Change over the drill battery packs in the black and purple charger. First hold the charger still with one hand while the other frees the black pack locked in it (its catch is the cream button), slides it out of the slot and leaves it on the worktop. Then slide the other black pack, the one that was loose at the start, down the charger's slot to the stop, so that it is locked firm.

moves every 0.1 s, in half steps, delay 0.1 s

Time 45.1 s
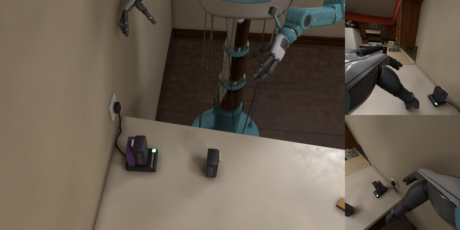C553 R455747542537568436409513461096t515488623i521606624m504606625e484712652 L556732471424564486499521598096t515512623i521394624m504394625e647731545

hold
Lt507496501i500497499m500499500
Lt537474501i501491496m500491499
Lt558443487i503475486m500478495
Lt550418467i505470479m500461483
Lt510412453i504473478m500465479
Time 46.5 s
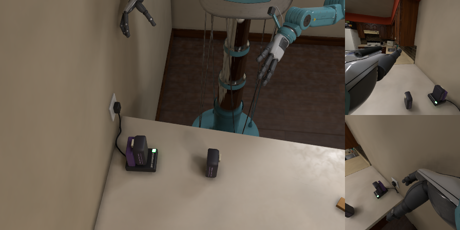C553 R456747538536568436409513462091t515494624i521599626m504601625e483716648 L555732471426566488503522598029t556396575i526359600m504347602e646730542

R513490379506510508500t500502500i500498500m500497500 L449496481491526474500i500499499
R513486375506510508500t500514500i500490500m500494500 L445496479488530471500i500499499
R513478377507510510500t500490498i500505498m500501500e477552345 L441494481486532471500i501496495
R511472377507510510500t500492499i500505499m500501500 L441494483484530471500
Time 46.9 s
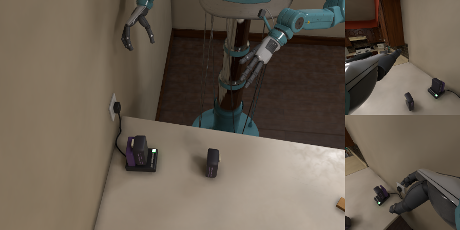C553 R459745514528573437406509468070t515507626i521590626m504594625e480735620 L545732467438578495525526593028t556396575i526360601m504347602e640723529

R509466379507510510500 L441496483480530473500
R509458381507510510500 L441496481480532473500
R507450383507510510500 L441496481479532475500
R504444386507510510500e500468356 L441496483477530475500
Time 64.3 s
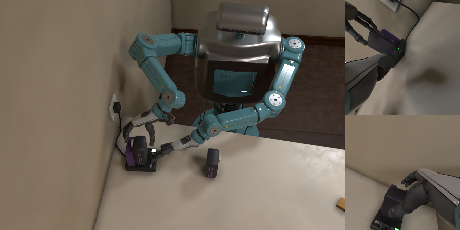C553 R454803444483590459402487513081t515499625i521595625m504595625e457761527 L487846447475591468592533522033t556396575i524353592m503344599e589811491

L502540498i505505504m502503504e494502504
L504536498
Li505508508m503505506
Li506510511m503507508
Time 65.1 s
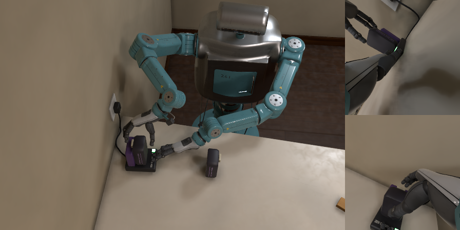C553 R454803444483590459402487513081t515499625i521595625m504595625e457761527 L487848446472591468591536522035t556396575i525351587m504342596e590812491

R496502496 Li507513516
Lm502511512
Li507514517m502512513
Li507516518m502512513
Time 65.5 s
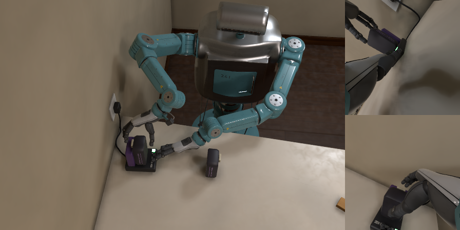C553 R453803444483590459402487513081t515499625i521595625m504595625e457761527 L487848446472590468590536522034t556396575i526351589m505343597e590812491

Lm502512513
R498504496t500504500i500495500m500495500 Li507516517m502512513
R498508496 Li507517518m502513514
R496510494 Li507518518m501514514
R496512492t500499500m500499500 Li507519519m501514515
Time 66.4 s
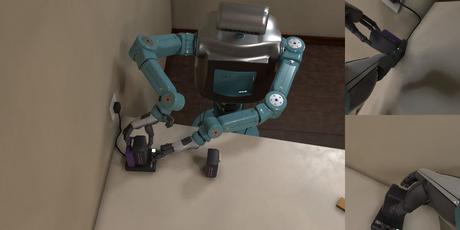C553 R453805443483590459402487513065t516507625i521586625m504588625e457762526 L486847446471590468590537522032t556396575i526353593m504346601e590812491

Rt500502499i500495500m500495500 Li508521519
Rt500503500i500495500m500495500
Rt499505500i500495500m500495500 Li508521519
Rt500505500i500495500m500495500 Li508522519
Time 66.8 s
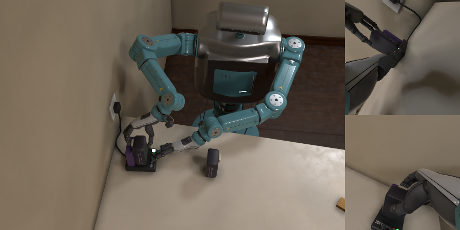C553 R453805443483590459402487513058t516509624i521582625m504583625e457762526 L486847446470590468590538522031t556396575i526354594m504347602e590812491

Rt500504500i500501500m500495500
Rt500504500i500501500m500501500 Li508523519
Rt500504500m500501500 Li508523520
Rt500504500 Li508524520
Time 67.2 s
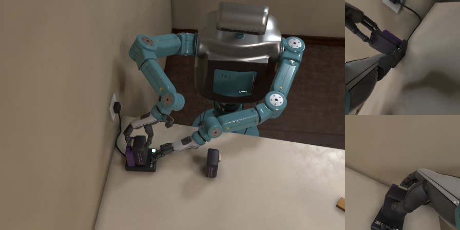C553 R453805443483590459402487513050t515516624i521582625m504582625e457762526 L486846446470590468590538522030t556396575i527355595m505347603e590812491

Rt500504500
Rt500504500
Rt500507499i500494499m500497499 Li507525520m501513512
Rt502524494i499483497m500491498
Rt503539487i499473494m500485497 Li507526520
Rt504542484i499472493m500485496 Lm501512512
Rt505543483i500472493m500485497 Li507526520m501512511
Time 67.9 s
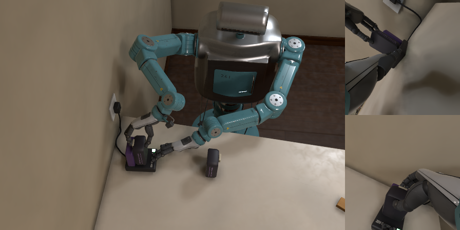C553 R453805443483590459402487513041t515521624i521576625m504577625e457762526 L486846447470590468590538522029t556396575i527356596m505348604e590812491

Lm500511511
hold
Rt504543482i499472492m501485496 Lm500510510
Li508526520
R496500496 L510542499i508526521
R496496496 L510544499i508527521m500510509
R496492496 L510546499
R496490496 Lm500510509
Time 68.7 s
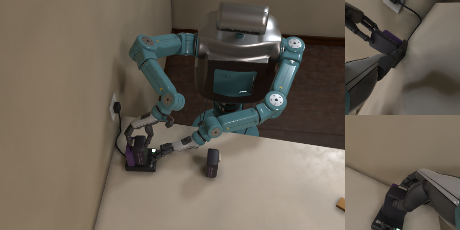C553 R453805443483590459402487513041t515520624i522576625m505576625e457762526 L486846447470590468590538522030t556396575i527355596m505347603e590812491

R496486498 L510548501
R498482498 Li507528522m500509509
R498478498 L510548501i507529522
R498476498t506545481
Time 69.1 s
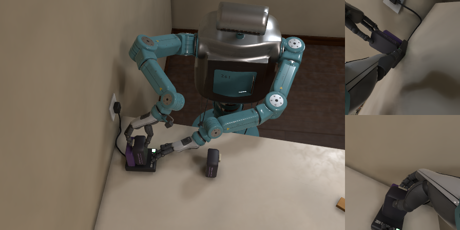C553 R453805443484590460402488513041t515520624i521575625m504576625e457762526 L486847446469590468589539522030t556396575i527355595m505347602e590812490

R498472498t505544482 Li507530523m500509509
R496470498
R496468498 Li507531523
R498488500
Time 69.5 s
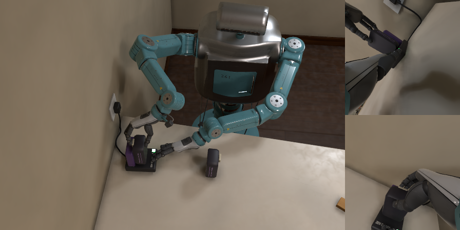C553 R453802443483590459402487513041t515520625i521575625m505576625e458761526 L486847446469589468589539522030t556396575i527355595m505347602e590812490

R498496496
R498494496 Li507532523
hold
R498494498 Lm500508508
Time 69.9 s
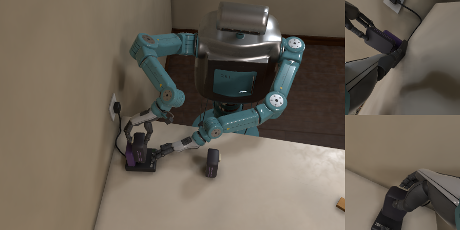C553 R453799443483590459402487513041t515519625i521575625m505576625e458761526 L486847447469589468589539522030t556396575i526355595m504347602e590812491

Li508532523
hold
hold
R498486496
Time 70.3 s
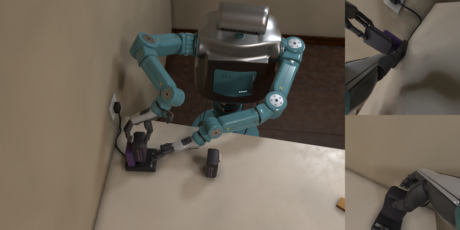C553 R453799443483590459402487513041t515519625i522575625m505576625e458760527 L486847447469590468589539522030t556396575i527355595m504347603e590812491

R498468496
R500448496502502500500
R502438498 Lm500507507
R506434496e528474500
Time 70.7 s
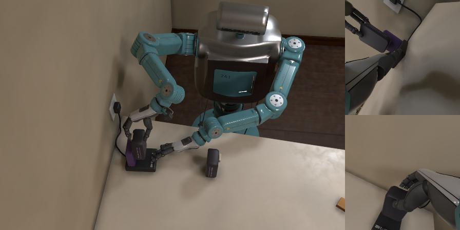C553 R453792443483590460402488514041t515520625i522575625m505576625e460759527 L486847447469589468589539522030t556396575i527355595m504347603e590812491

R510438491500498500500e530476498
R519458479500488500500e524486495
R526486464502474500500e510500495
R531520444502456500500e492514496
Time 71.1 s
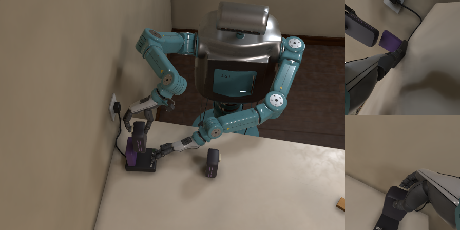C553 R456780442485590459401488510041t514520624i522575625m505576625e465754526 L486847447469590468589539522030t556396575i527355595m504347602e590812491

R534546428500442500500e479526491 Lm500506507
R536560420500434500500e475536487
R535564418500432500500e477544483
R535566416500432498500e485548477 Lm500505506
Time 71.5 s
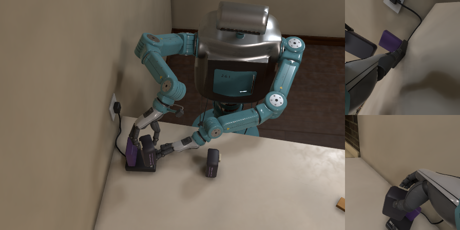C553 R465789426503591458407488466041t514520624i522575625m505576625e462762522 L486847447469589468589539522030t556396575i527355595m504347602e590813491

R533566418498434498500
R530564428498442500500 Lm500506506
R523562441498454500500 Li508532523
R514558461500470498500
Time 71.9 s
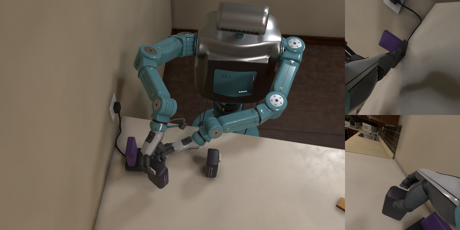C553 R472801412520591463428488432041t514520624i522575625m505576625e461770517 L486847447469589468589539522030t556396575i527355595m505347603e590812491

R505550482500486498500 Lm500505505
R500536494 Lm499506505
R498524496
R498514496
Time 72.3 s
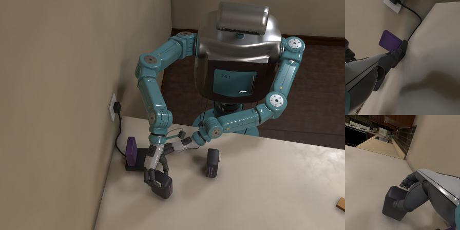C553 R475811408525591466438488422041t514520624i522575625m505576625e461777514 L486847446469589468589539522030t556396575i527355595m504347602e590812491

R500508496 Lm500507507
hold
R498502498
hold
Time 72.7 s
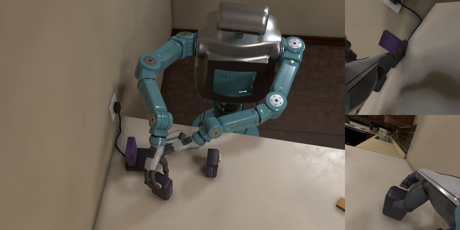C553 R475813407525590466438488423041t514520624i522575625m505576625e461778514 L486847447469590468589539522030t556396575i527355595m504347602e590812491

hold
Lm500507508
hold
Lm500507507
R498504496 Lm500506506
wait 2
Rt507544482
hold
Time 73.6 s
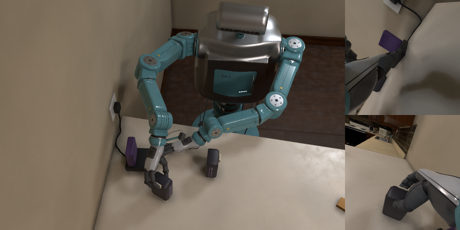C553 R475813407525590465438488423041t514520624i522575625m505576625e461778514 L486847447469590468589539522030t556396575i527355595m504347602e590812491

Rt503524494i499486497m500493498
R500504496t499500500i500499500m500500501
Rt499499500i500501500m500501500
Rt499499500i500501500m500501500 Li509532523
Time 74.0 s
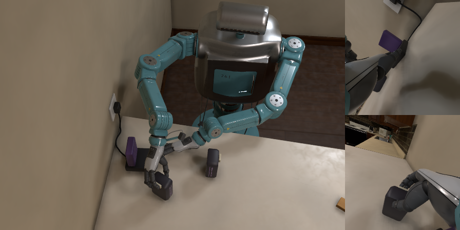C553 R475813407525590465438488423046t515516625i522577625m505578626e461778514 L486847447469590468589539522030t556396575i527355595m504347602e590812491

Rt500501500i500501500m500501500
Rt500500499i500501500m500502500
Rt501493499i500507500m500508499
Rt501490499i499511500m499511499
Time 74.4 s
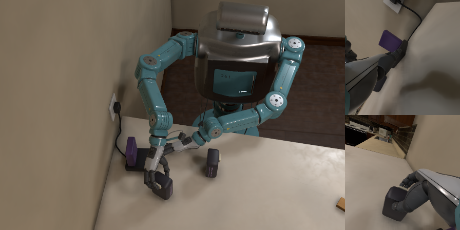C553 R475813407525590466438488423053t514514624i522581625m505582626e461778514 L486847446469590468589539522030t556396575i527355595m504347602e590812491

Rt501493500i499509500m499508500
Rt500499500i500502500m499501500
R494494500t500496500i500504500m500503500 Lm499505506
R488478505500498500500t500492500i500508500m500508500 Li508532523
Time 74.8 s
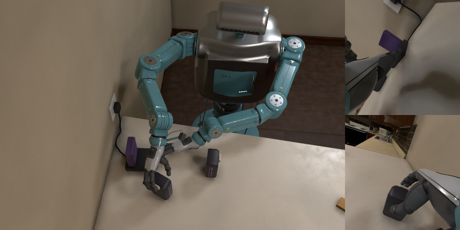C553 R475813407525591466438488423067t515507624i521589626m504589625e461778514 L486847446469590468589539522030t556396575i527355595m505347602e590812491

R490464509502492502500i500506500m500507500e495482514
R499460514504480506500m500503500e495480512
R517468517509464510500e496488508
R535482518513450513500m500499500
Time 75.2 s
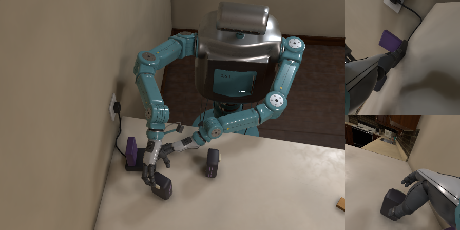C553 R475804411526592472451488414081t515499624i521595626m504596625e459774516 L486847447469590468589539522030t556396575i527355595m504347602e590812491

R551494519513440517500 Lm499505506
R557498521511434519500
R557498521507434522500 Lm499504505
R557498521505434524500
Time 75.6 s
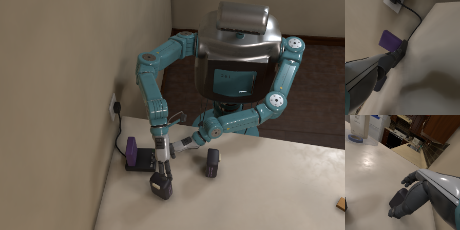C553 R487802417521597490496491401081t515499624i521595626m504595625e462776514 L486847447469590468589539522031t556396575i527355595m504346602e590812491

R557500523503434524500 Lm500505505
R559500523499434522500e525498487
R559498523497434522500e525496489
R559498525495434522500e525498489 Lm499504504
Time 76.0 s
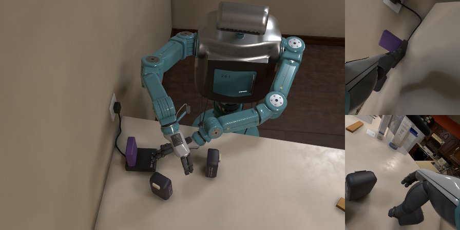C553 R500801423506600497544494410081t515499624i521595626m504595625e467776511 L486847446469590468589539522031t556396575i527355595m504347602e590812491

R558500527491434521500e519500489 Lm499505505
R556500527489434519500e516500491
R558498527487434519500
R558498527485436517500
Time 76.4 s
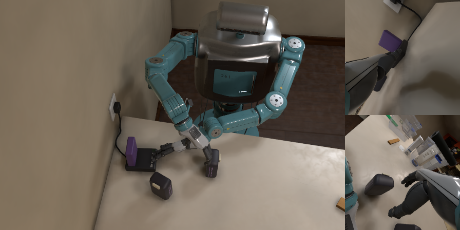C553 R510801428496599490578497437081t515499624i521595626m504595625e470776510 L486847446469590468589539522031t556396575i527355595m504347602e590812491

R554502527485436513500
R552504525483438511500
R541512518484450509500
R526522507490466505500
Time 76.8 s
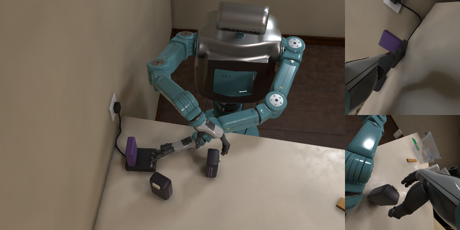C553 R523801435494596473598502482081t515499624i521595626m504595625e473778508 L486847447469590468589539522031t556396575i527355595m504347602e590812491

R512524497496482502500
R504520494
R498512494500498500500
Re498496502
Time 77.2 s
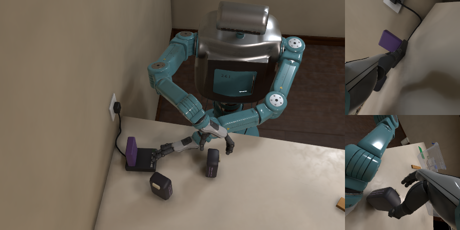C553 R525804434495595471600503491081t515499624i521595626m504595625e473780507 L486847447469590468589539522031t556396575i527355594m504347602e590812491

hold
hold
R498502496 Lm500505506
R498508494500502498500
R496516492500504496500
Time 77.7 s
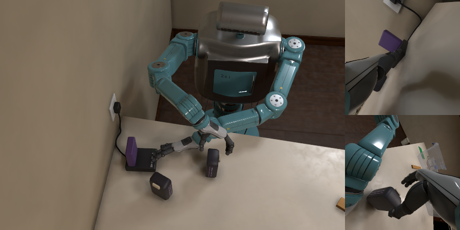C553 R525804434495595471600502490081t515499624i521595626m504595625e473780507 L486847446469590468589539522031t556396575i527355594m504346602e590813491

R491526490t500506500i500496500m500495500 Lm500505505
R491532486500504498500 Li507532524m500506505
R495534486i500496500m500495500 Lm500505505
R497530488t500505501m500499500 Lm500505505
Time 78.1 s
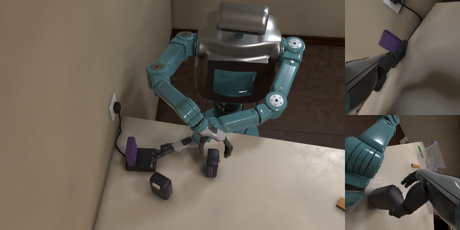C553 R524809433496595471599501488074t515503624i521592626m504591625e471782507 L486847446469590468589539522031t556396575i527355595m504347602e590813491

R498520492t500500501i500498500m500499500 Lm500506506
R498512494t500499500
hold
R498504496 Lm500507507
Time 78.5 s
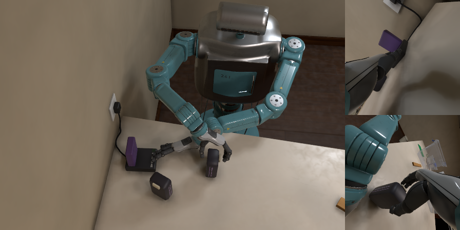C553 R524813432496595471599500488070t515505625i521590626m504590625e471784506 L486847446469590468589539522031t556396575i527355594m504347602e590813491

Rt500502500i500498500m500497500
Rt500505500i500496500m500495500
Rt500505500i500496500m500495500 Lm500507508
Rt500505500i500496500m500495500
Rt500505500i500496500m500495500
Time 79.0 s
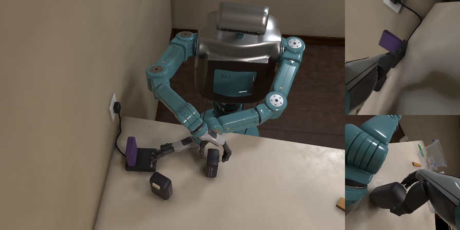C553 R524813432496595470599500488063t515508624i521586626m504585625e471784506 L486847446469590468589539522031t556396575i527355594m504347602e590813491

Ri500495500m500495500 Lm500506507
Rt500504500i500495500m500495500
Rt500504500i500495500m500495500
Rt500504500i500495500m500495500 Lm500505506
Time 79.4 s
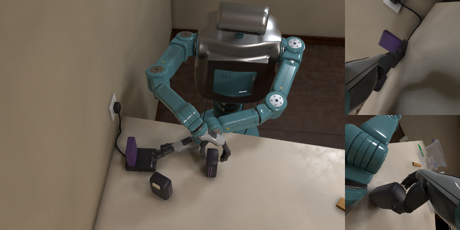C553 R524813432496595470599500488051t515513624i521580626m504579625e471784506 L486847446469590468589539522031t556396575i527355594m504346602e590813491

Rt500499500i500495500m500499500 Lm500505505
Rt500501500i500499500
Rt501518497i500490498m500494498 Lm500506506
Rt502535491i499480495m500488497
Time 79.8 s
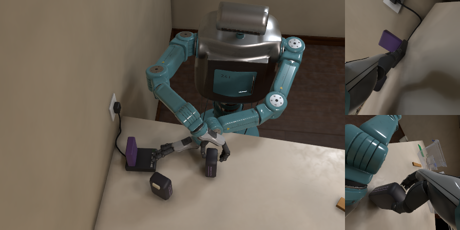C553 R524813432496595470599500488049t515513624i521577626m504577626e471784506 L486847446469590468589539522031t556396575i527355594m504346602e590813491

Rt504545484i499471491m500484495 Lm500506506
Rt504541485
R498498496t504542484i499470490m501482494
R498494496
